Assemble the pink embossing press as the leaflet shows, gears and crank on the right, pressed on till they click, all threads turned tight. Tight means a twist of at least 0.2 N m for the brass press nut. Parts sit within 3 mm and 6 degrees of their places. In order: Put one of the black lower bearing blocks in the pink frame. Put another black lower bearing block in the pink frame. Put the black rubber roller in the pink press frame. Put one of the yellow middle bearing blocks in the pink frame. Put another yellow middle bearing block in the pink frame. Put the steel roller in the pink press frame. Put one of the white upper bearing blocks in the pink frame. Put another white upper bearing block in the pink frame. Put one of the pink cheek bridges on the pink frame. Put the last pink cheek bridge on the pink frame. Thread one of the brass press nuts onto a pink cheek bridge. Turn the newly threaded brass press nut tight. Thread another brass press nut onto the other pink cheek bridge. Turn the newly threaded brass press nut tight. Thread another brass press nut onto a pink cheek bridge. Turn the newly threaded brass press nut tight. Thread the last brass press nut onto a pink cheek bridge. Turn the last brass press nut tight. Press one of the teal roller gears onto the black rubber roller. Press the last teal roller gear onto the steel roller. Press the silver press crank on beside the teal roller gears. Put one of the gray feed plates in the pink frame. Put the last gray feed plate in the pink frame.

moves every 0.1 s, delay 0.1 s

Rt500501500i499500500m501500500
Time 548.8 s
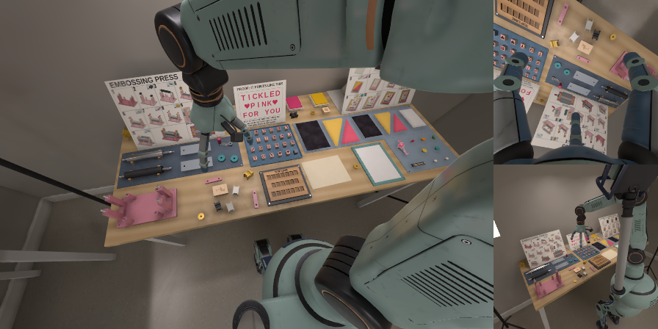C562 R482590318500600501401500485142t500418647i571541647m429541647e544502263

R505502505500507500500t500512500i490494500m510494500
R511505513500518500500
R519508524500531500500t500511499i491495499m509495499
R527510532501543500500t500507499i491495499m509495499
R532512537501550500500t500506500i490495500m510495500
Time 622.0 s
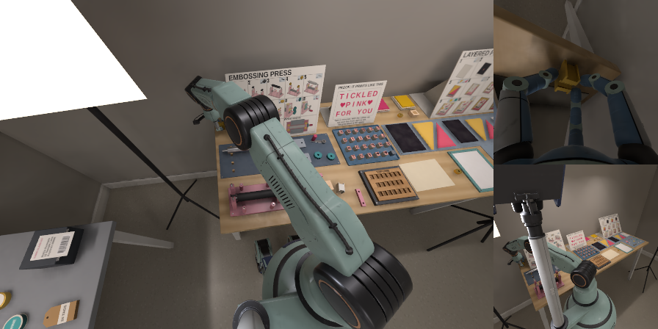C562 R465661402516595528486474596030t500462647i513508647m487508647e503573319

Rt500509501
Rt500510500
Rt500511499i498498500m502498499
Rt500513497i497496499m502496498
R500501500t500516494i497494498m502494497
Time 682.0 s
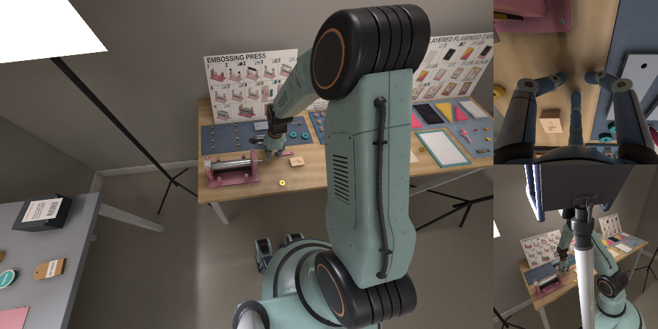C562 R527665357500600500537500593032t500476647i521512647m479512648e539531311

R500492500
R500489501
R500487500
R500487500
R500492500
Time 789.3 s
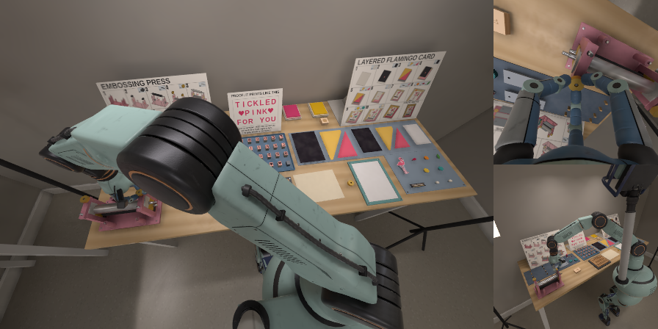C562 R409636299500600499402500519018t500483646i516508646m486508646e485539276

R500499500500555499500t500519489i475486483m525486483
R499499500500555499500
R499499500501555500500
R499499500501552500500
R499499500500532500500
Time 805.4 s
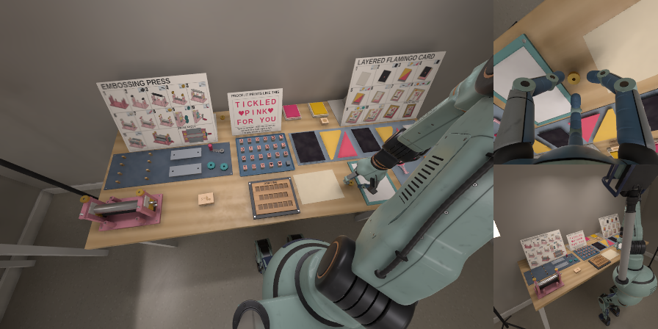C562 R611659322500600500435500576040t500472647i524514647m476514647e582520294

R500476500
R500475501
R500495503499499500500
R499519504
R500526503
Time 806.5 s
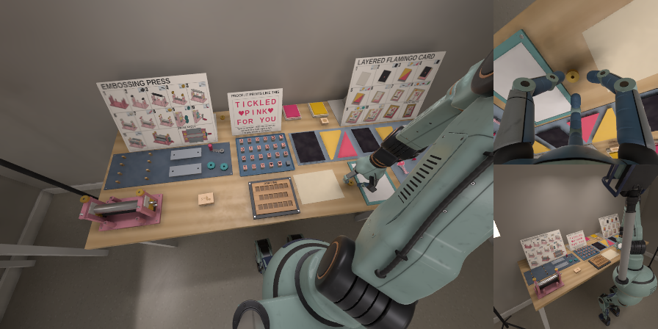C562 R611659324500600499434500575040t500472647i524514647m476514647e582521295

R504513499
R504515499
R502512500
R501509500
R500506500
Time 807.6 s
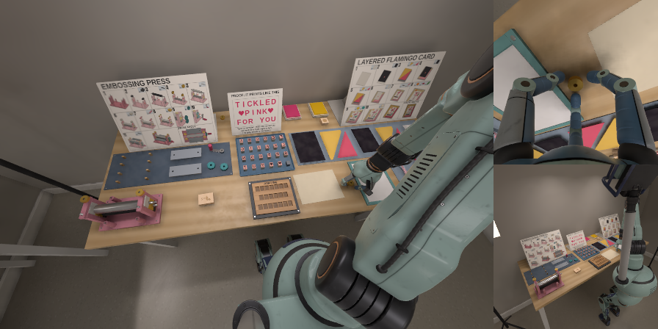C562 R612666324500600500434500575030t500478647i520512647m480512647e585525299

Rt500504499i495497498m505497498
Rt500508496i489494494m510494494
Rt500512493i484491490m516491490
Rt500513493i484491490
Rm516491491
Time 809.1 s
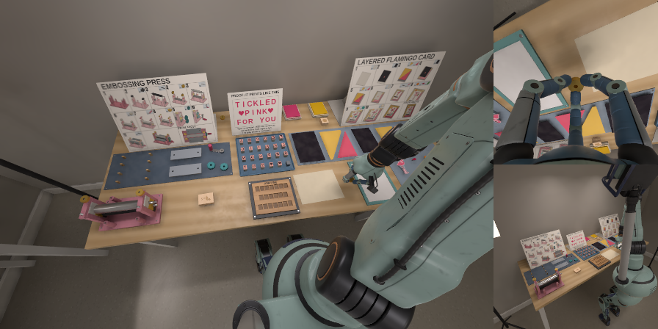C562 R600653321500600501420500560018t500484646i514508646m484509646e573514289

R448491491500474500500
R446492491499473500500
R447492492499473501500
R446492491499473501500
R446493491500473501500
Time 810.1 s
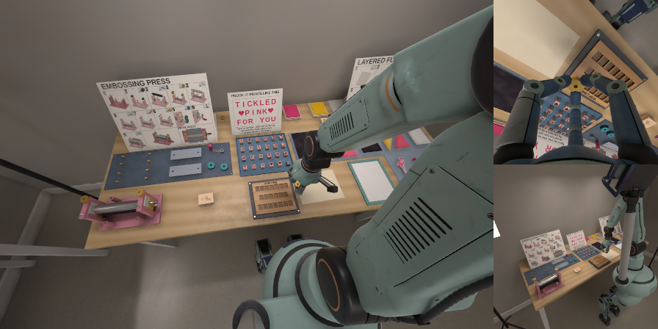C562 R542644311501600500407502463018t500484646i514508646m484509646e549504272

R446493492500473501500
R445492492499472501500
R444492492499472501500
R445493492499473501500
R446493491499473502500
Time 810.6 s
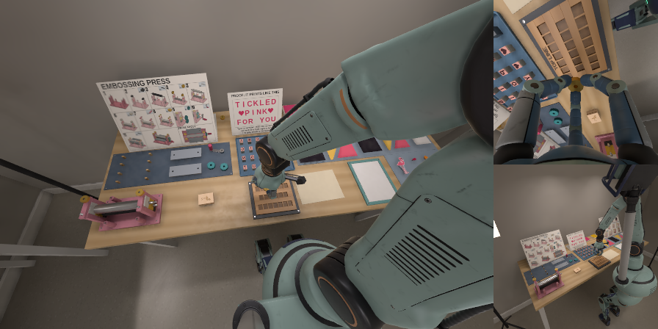C562 R513640306502600501437502422018t500484646i514508646m484509646e542504269

R446493491499473502500
R445493492499473501500m517491490
R445494492499473501500
R444493492499473501500
R445493492499473501500
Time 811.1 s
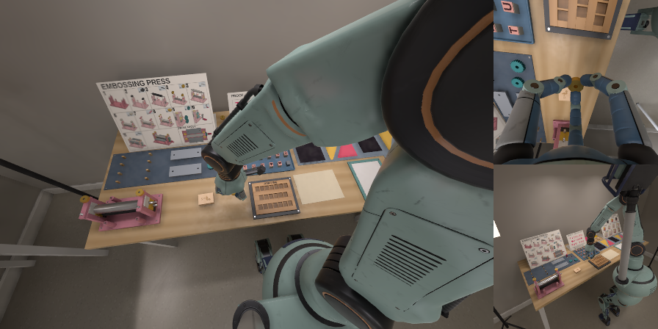C562 R484636300501600501483501401018t500484646i514508646m484509646e531507271

R446494492499473501500
R446494491499473501500
R445493491499473501500
R445493492499473501500
R445493492499473501500
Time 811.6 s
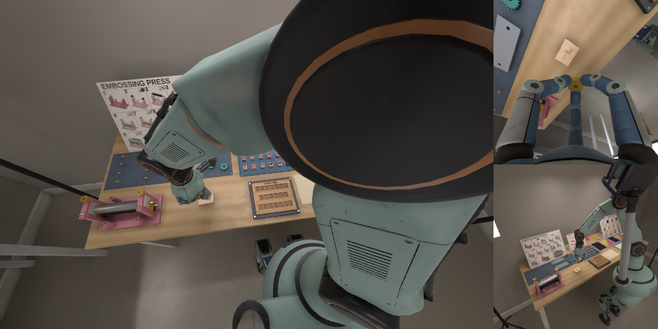C562 R454632295501600500534500406018t500484646i514508646m484509646e515513272

R446493491500473501500
R447493491500473501500
R446493491499473501500i486493492
R447494492499474501500
R449496492500475501500
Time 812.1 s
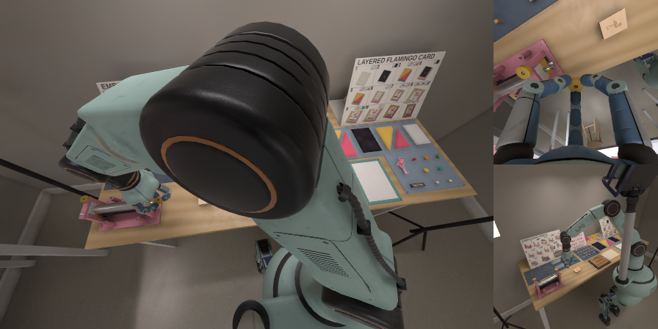C562 R425628290501600500575499434018t500484646i514509646m484509646e498524271

R454499492500477501500
R467505495500483501500
R483510498500491501500
R494511500
R499508500
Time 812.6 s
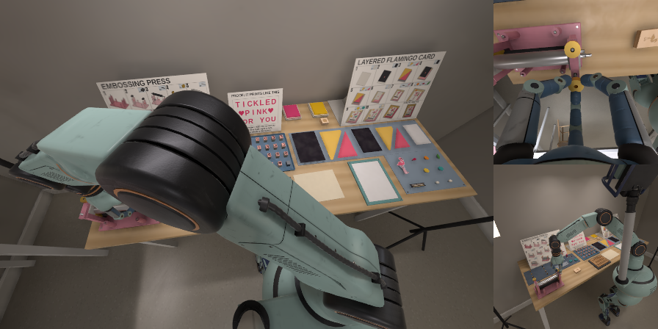C562 R410630287501600500590499456018t500484646i514509646m484509646e487533270

R500505500
hold
hold
hold
R501501500
R501502500499500500500
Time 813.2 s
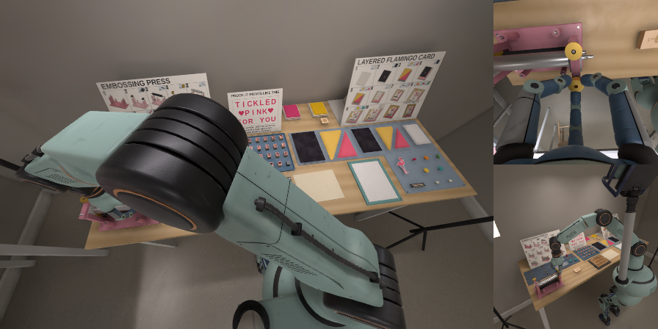C562 R410632287500600500590500456018t500484646i514509646m484509646e487534270

R501502500
R500502500
R500502500
R500502500
R500502500
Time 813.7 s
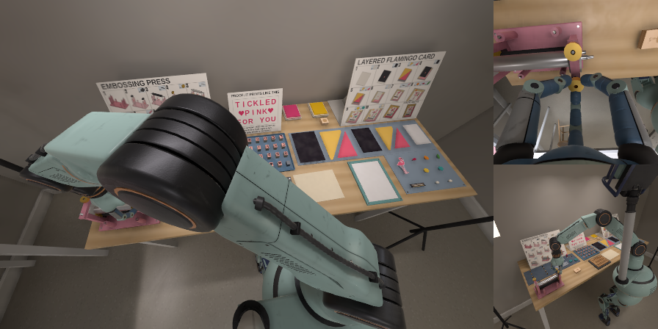C562 R410633287500600499590499456018t500484646i514509646m484509646e487534270

R500502500
R500502500
R500503500
R500504500
R500504500
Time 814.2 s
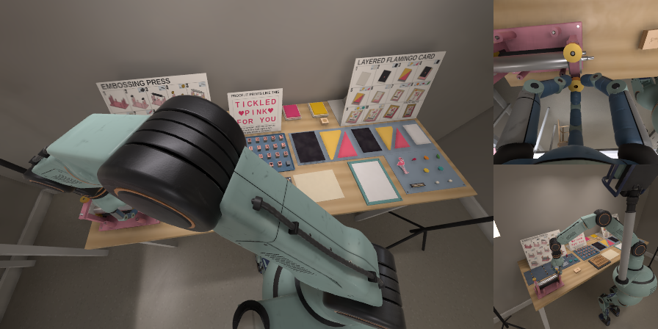C562 R410635287500600499590499456018t500484646i514509646m484509646e486535271

hold
hold
R500502500500507500500
R501502500500518500500
R501502500500535500500
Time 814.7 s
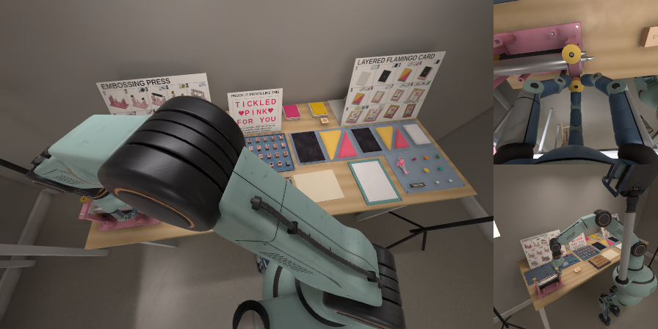C562 R410635287500600499584500445018t500484646i515508646m484509646e486535271

R501502500500550499500
R501502500500557499500
R500502499500559499500
R500502499500559499500
R500502500500558499500t499511495i485494493m517490490
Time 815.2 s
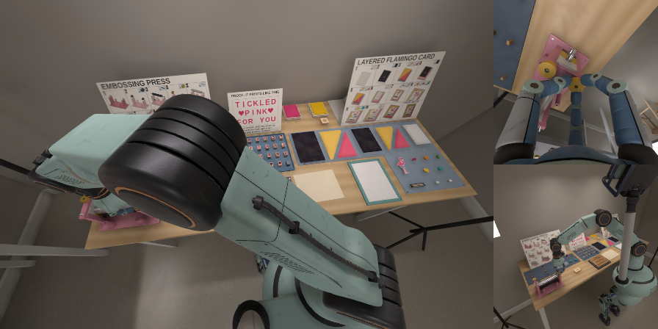C562 R410635287499600499498499400018t500484646i515508646m485510646e486534271

R500502500500559499500
R500502500500559499500
R500502500500559499500
R500502500500559499500
R500502500500558499500
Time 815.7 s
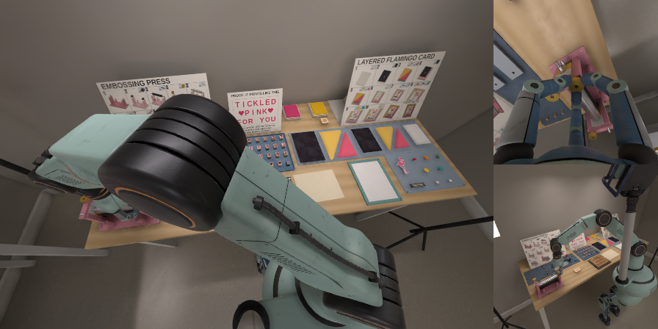C562 R411635287499600499410499456018t500484646i515509646m485510646e487534271

R500502500500559499500
R499502500500559499500
R499502500500559499500
R500502500500558499500
R500502501500559499500
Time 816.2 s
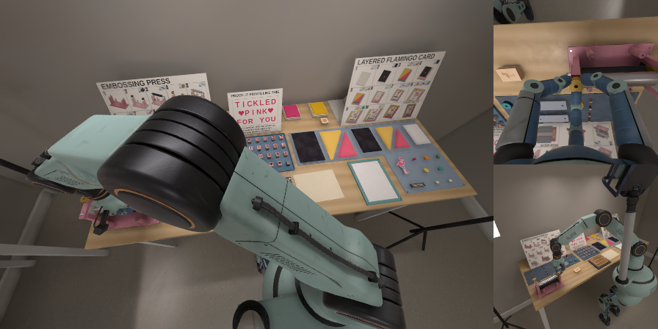C562 R410635286500600499419500559018t500484646i515509646m485510646e486534271

R500502501500559499500
R500502501501558499500
R500502501501559499500
R500502501500558499500
R500502501500558499500i484495493m515489491
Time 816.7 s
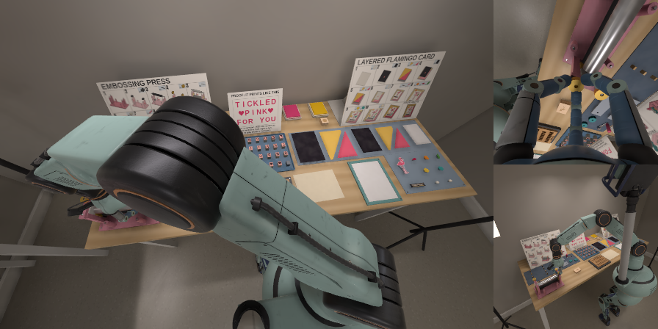C562 R410635287500600499516501599018t500484646i516508646m485510645e486535271

R500502501500559499500
R501502501501558499500
R501502501501560499500
R501502500500559499500
R501502500500554499500
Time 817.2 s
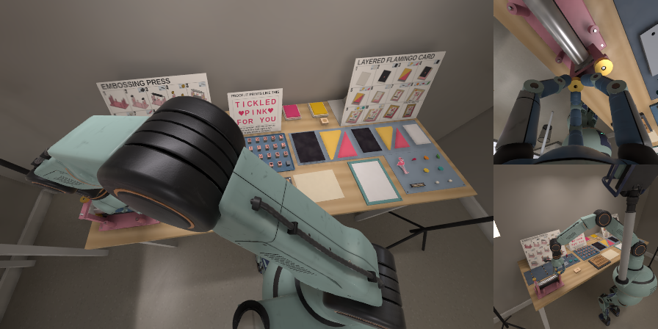C562 R410635287500600499595501531018t500484646i515509646m485509646e486535271

R501502500500534499500
hold
R501502500500503500500
hold
hold
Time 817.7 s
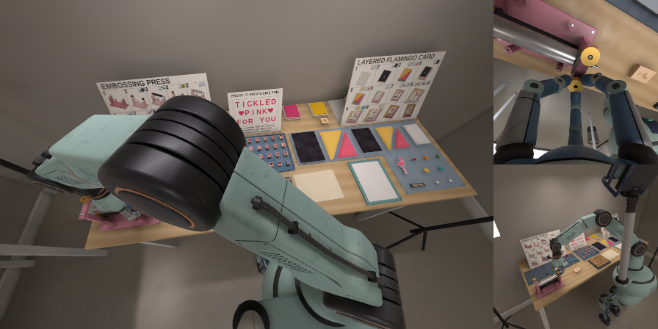C562 R410635287499600499600501500018t500484646i515509646m484509646e486535271

Rt499509496i488496495m512493494
R501502499500498499500t500503498i496498498m504497498
R501501499500495499500t500499500i501501500m499500500
R501500499500489500500t500497500i503502500m497502500
R500497500500470500500t500496500i504503500m496503500
R500493500500451500500i503502500
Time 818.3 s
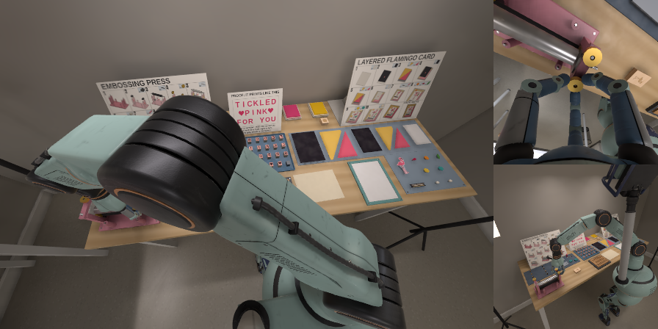C562 R410635287500600499597500524025t500480646i517510646m482510646e486534270

R500493500499443501500m499501500
R500495500499441501500t500498500
R500498500500441501500i501500500
R500500500500441501500m500500501
R500500500499440500500i501500500
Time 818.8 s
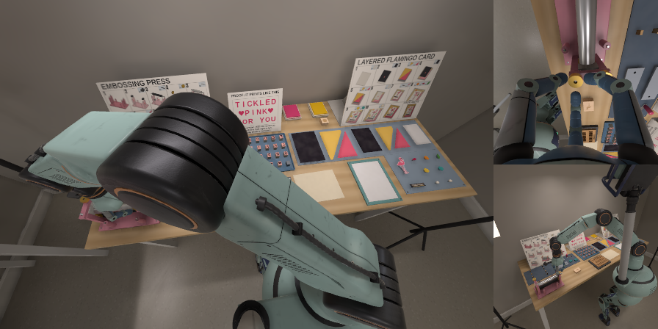C562 R411633287500600499523501597030t500477646i520511646m480511646e487533270

R500500500499441500500t500499500
R500500500500441501500m499501500
R500500500500441501500
R500500500500440501500
R500501500499440500500
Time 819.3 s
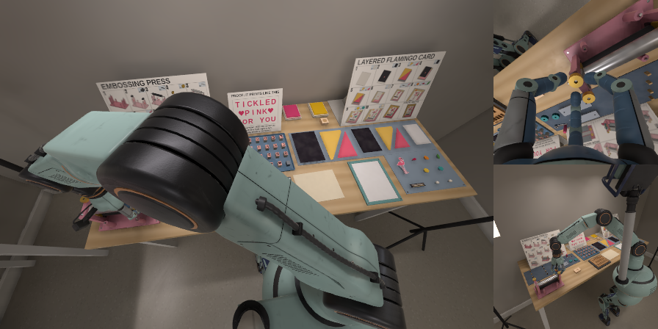C562 R410632287500600499423500564031t500476646i520511646m479512647e487533270

R500500500500441500500
R500500500500442501500
R500500500499441501500
R500500501500441500500
R500500500500441501500
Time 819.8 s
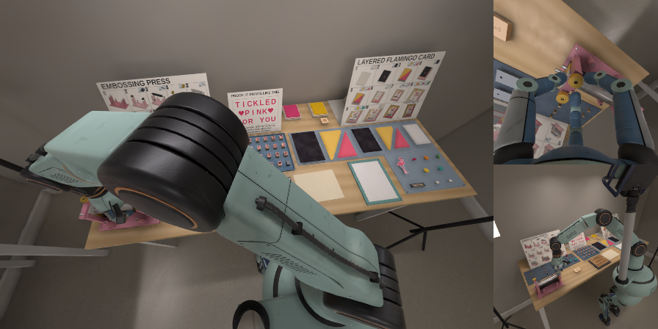C562 R410632287500600499408500460032t500476646i520511646m479512647e487534270

R500500499500441501500
R500500500500441501500
R500500500500441500500
R500501500500441500500
R500503500500440501500
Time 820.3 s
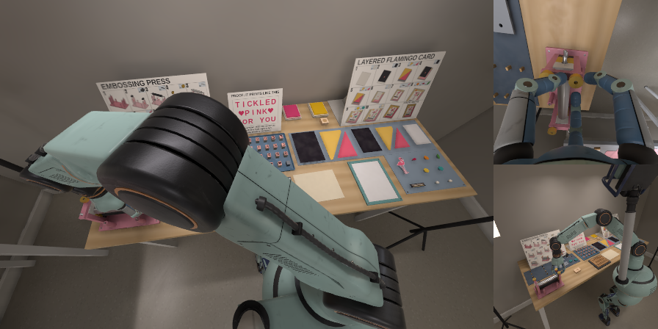C562 R411633287500600499495499400032t500476646i520511646m479512647e487534270

R500504500499440501500
R500504500500440501500
R500505500500441501500
R500504500500446500500
R500503500500466500500
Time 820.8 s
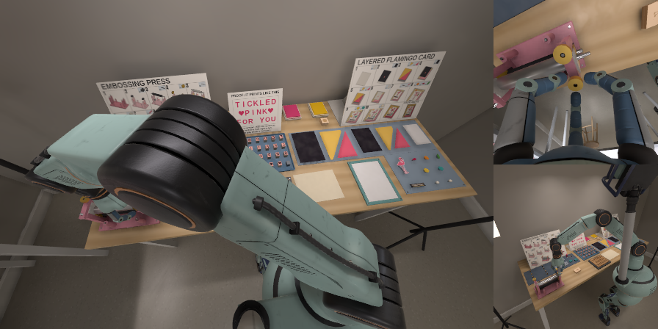C562 R411635287500600499586499450032t500476646i520511646m479512647e486535271

R500501500500488500500
hold
hold
Rt500505500i496498500m505497500
Rt500510500m509495500
R500500500500501500500t500507500m504497500
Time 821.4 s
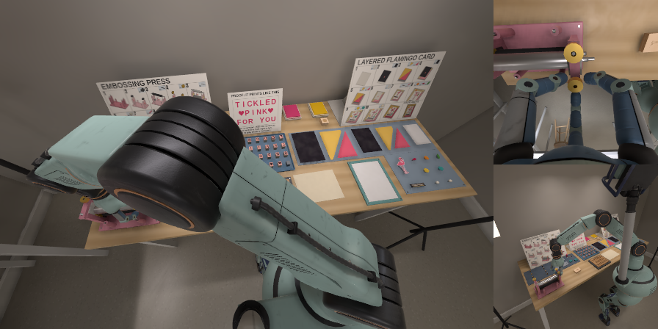C562 R411635287500600499591499459028t500479646i519511646m481511647e486535271

R500500500500503500500t500499500i496498500m505497500
R500500500500507500500i496498500m500500499
R500500500500514500500i496498500
R500500500500532500500t500507498i495497497m508495496
R500500500500550500500t500513495i487493492m516490492
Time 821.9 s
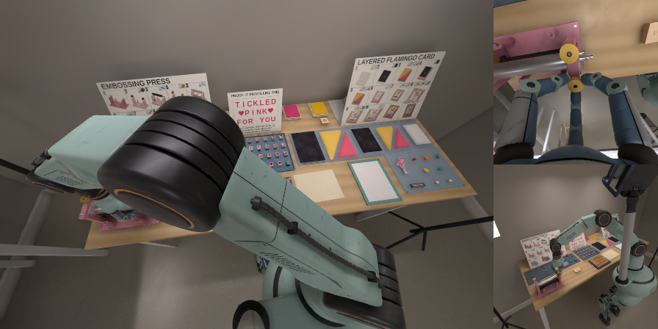C562 R410635287500600499577499437021t500480646i516508647m484510647e486535271

R500500500500558499500t500518492i480490487m523486487
R500500500500558499500t500519491i476489485m525485484
R500500500501558499500t500520489i474489483m526483481
R500499500501559499500
R500499500500559499500m525481481
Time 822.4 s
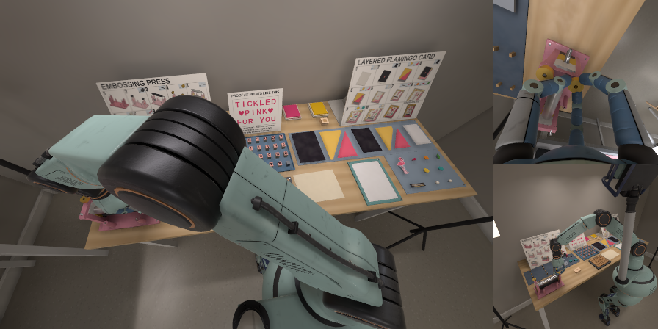C562 R411635287500600499479499402017t500484646i515506646m487511646e486535271

R500499500500558499500i473490483
R500499500500559499500
R500499500500560500500
R500499500501559500500i473491483
R500499500500558499500
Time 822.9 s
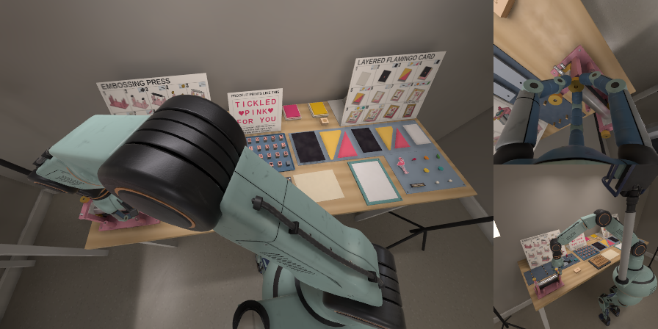C562 R411635287499600499403499475017t500484646i515506646m487511646e487534270

R500499501500558499500
R500499501500559499500i473492484m524481482
R500499501500558499500
R500499501500559499500
R500499501500559499500i472493483m525480481
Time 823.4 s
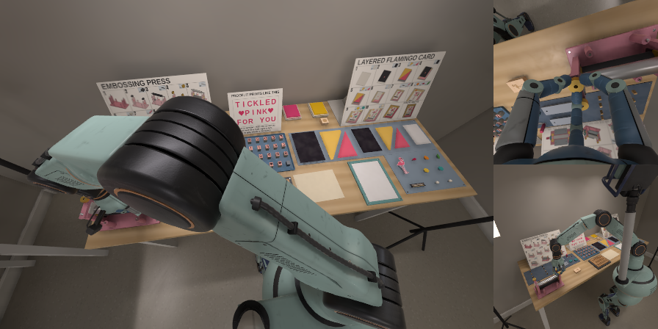C562 R410635287500600499433501575017t500484646i515506646m486510646e486535271

R500499501501559500500
R501499501501559500500
R501499501500559499500
R501499501500559499500
R501499501500559499500
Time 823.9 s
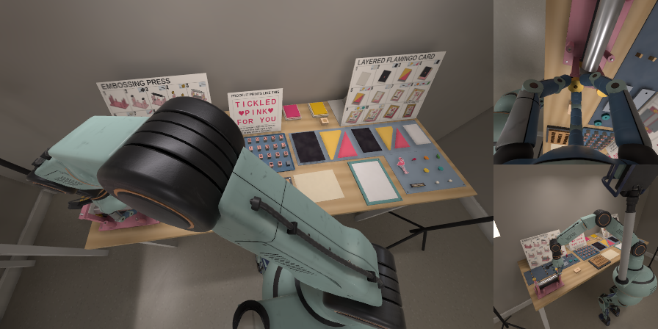C562 R410635287500600499537501593017t500484646i514507645m485509646e486535271

R502499500500559500500
R502499500501559500500
R501499500501559499500
R501499500500555499500i474493485m526482481
R501499499500534500500
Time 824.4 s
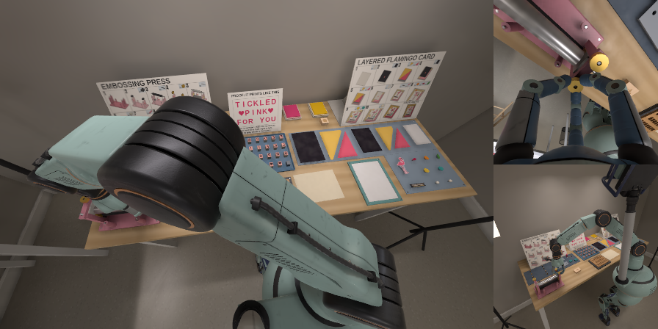C562 R410636287500600499599500511017t500484646i514507645m485509647e486535271

R501499499500512500500
hold
R501499499500500500500
hold
Rt500515492i480494489m521486486
Rt500505498i493498497m508495496
R500499499500498500500t500499500i501501500m499500500
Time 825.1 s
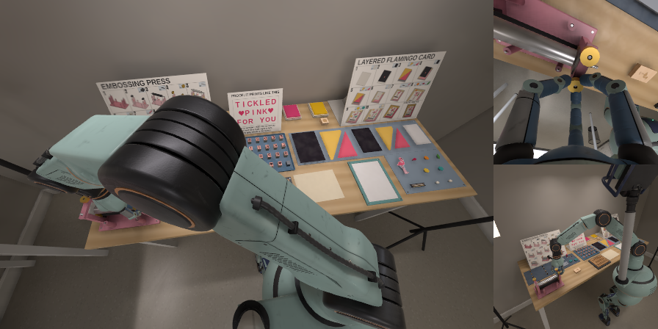C562 R410636287500600499600500500018t500483646i515507646m485509647e486535271

R500498499500495500500t500497500i503502500m497501500
R500498499500489500500t500496500i504503500m496502500
R500496500500472500500
R500494500500454500500
R500494500500447501500t500499500m498501500
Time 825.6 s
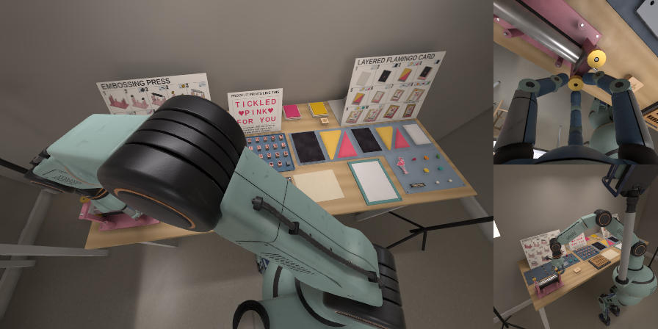C562 R410634287500600499591500540028t500479646i519510646m481511647e487534270

R500496500500446501500t500498500i501501500
R501499501500445501500
R500500501500445500500
R500500500500445500500i501501501
R500500499499445501500
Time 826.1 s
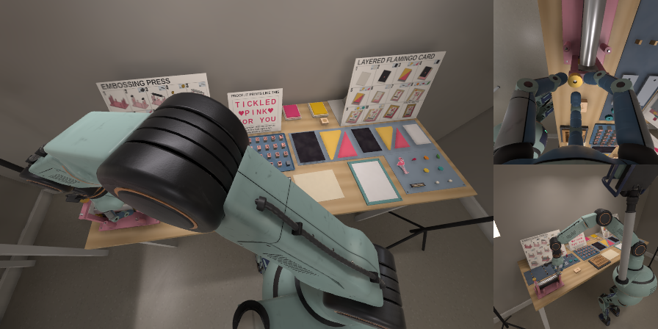C562 R410633287500600500513500599031t500477646i520511646m479512647e487534270

R500500500499445501500
R500500501500445500500
R500500500500445500500
R500500500500445501500
R500500500500445501500
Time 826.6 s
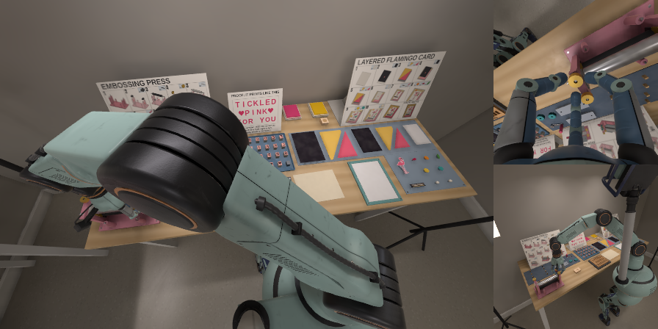C562 R411633287499600499421500562031t500477646i521512647m479512647e487533270

R500500500500445500500
R500500500500445500500
R500500500500444501500
R500500500500445501500
R500500500500446500500
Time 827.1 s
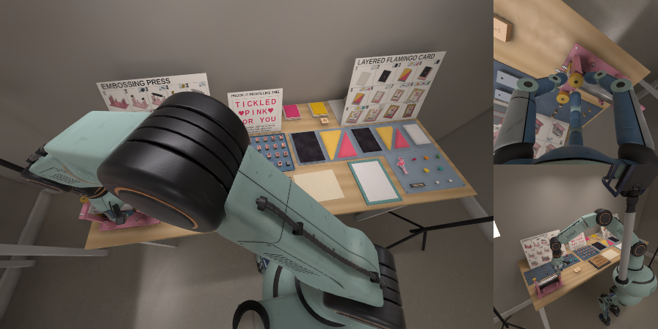C562 R410633287499600499407499464031t500477646i521512647m479512647e487533270

R500500500500445500500
R500500500500444500500
R500500500500445501500
R500501500500446501500
R500501500500445500500
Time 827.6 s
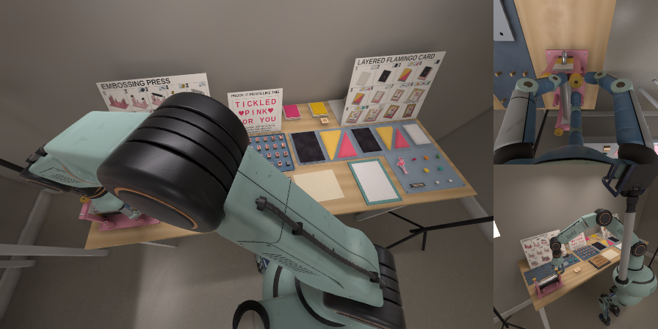C562 R410633287499600499483499402031t500477646i521512647m479512647e487533270

R500502500500444500500
R500504500500444501500
R500505500500446501500
R500505500500445500500
R500504500500449500500
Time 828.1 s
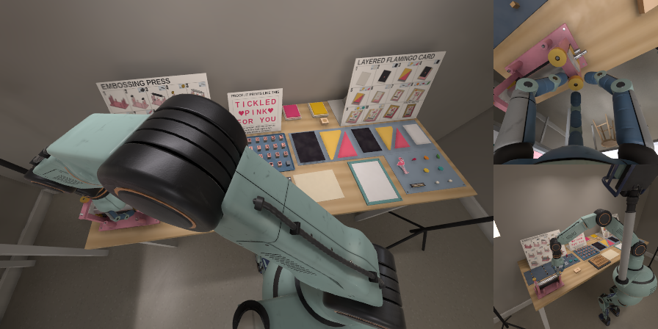C562 R410635287500600499577500436031t500477646i521512647m479512647e486534270

R500502500500469501500
R500501500500488501500
hold
hold
Rt500505501i495497500m505497500
R500499500500501500500t500509501
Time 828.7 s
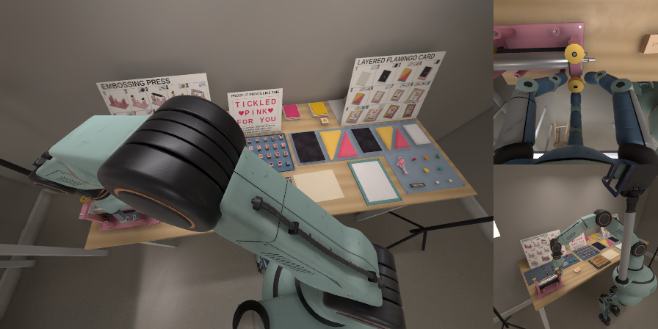C562 R410635287499600499592500460031t500477646i521512647m479512647e486534271

R500499500500504500500t500505500i495497499
R500500500500508500500t500505499i494497499
R500501500500517499500t500507496i492496496m509495495
R500500500500529499500t500512494i486492492m515491491
R501500500500542500500t500516492i481490489m520488488
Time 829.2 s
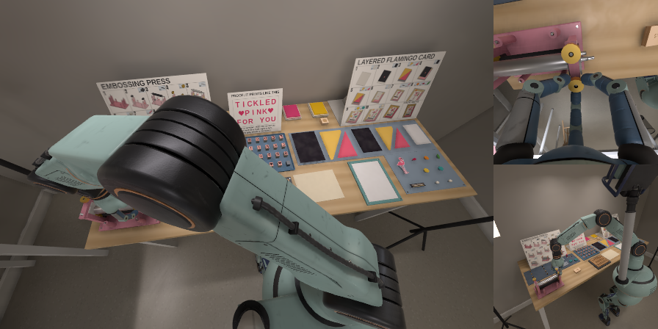C562 R410635287500600499582500443020t500483647i515508647m484510647e486535271

R501500500500552500500t500516492i480489488m520488488
R501499500500555499500t500518490i478488486m522487486
R500499500500557499500t500520489i476487484m524487485
R500499500500557499500t500521489i475486483m525486484
R500499499500558500500t500520489
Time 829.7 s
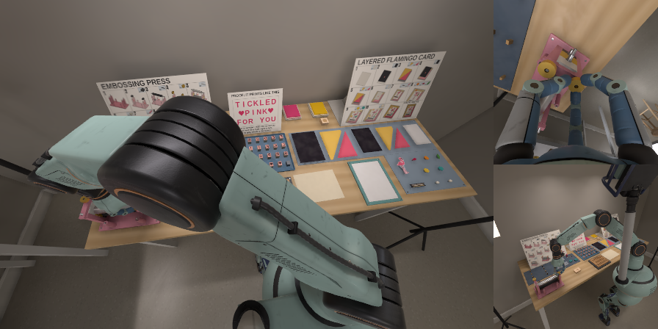C562 R410636287500600499498499400018t500484646i515508646m485509646e486535271

R500499499500557500500
R500499500500557499500
R500499500500558499500
R500499500500557500500
R500499500500556500500
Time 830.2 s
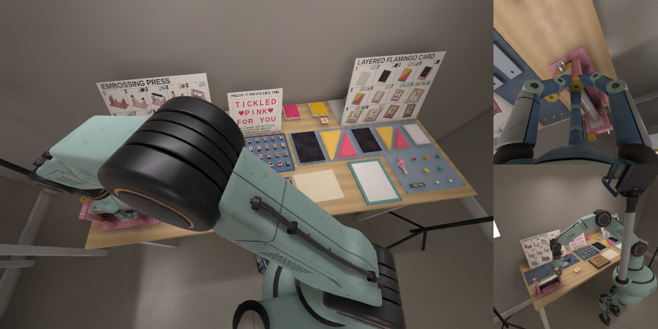C562 R411636287500600499411499455017t500484646i515508646m486508646e486535271

R500499500500556499500
R499499500500557499500
R499499500500558499500
R499499500500557500500
R499499500501557500500
